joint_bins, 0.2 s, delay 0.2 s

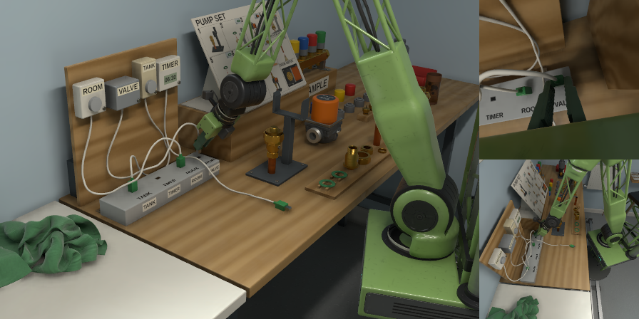R joints 11 21 141 22 -19 -11, 660 -141 79, 55 -23 -81, -38 -92 0, 19. Torso joints 542. Base. Camera 211 1316 756, 20 -88 -42, -97 -24 3

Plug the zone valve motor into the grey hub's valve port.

128 130 129 121 124 135 0 128 128 128 128
